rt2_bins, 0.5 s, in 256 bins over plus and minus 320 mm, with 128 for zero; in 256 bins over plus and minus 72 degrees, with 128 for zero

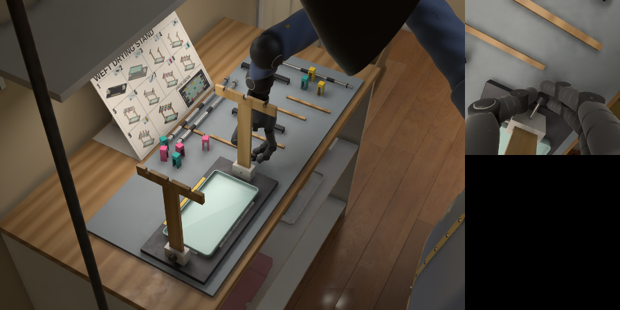R 702 -262 54, 0 8 -100, -95 -30 -2, 8, tips 0 -19 176, 15 5 175, -15 18 178. Base. Camera 248 908 1318, 29 -64 -71, -91 -41 0

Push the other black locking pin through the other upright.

0 128 129 127 128 128 128 255 128 128 128 128 128 128 128 128 128 128 128 128
